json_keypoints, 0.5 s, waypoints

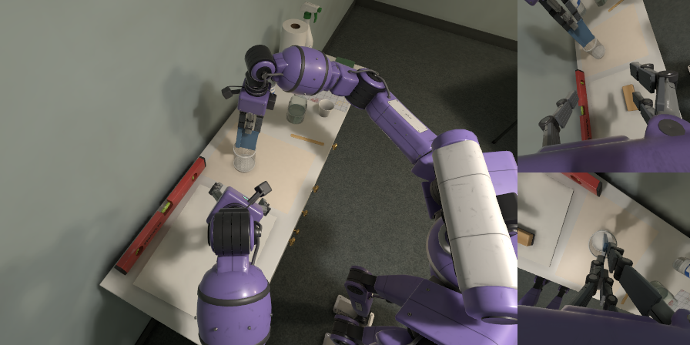R 710 -204 204, 9 2 -100, 26 -97 0, 1. L 605 75 265, 28 -60 -75, -94 0 -35, 100. Camera 439 384 920, 20 -52 -83, -90 -43 5
{"right": {"points": [699.3, -206.2, 323.7, 706.9, -193.6, 204.1, 712.4, -213.9, 204.2]}, "left": {"points": [571.7, 146.3, 355.6, 549.0, 74.6, 244.6, 661.3, 74.8, 286.1]}}

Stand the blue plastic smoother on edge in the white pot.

{"right": {"points": [711.3, -202.3, 320.6, 712.6, -192.8, 200.5, 717.8, -212.1, 200.7]}, "left": {"points": [571.6, 146.4, 355.8, 549.0, 74.6, 244.8, 661.2, 74.8, 286.3]}}
